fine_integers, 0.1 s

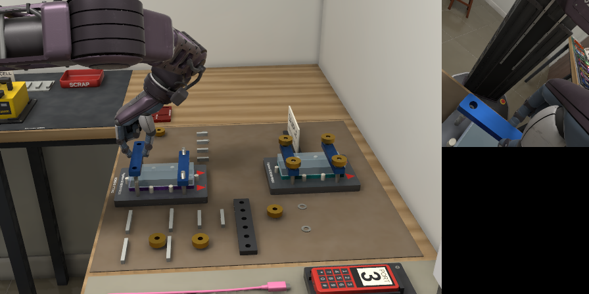R 392 -142 77, -1 -3 -100, -92 39 -1, 8, tips 12 24 104, 13 52 105, 5 38 53, -9 36 47, -18 35 43. Base. Camera 190 -968 537, 36 80 -48, 91 -42 -2
39211,-14221,7675,17240,-25975,343,777,1232,2447,10440,1293,5201,10518,512,3767,5303,-878,3566,4679,-1829,3486,4274,0,0,0

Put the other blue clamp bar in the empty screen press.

39207,-14218,7420,17136,-26048,434,0,1351,3753,10065,1451,4071,10124,508,3770,5298,-896,3588,4650,-1796,3484,4273,9,-8,-1
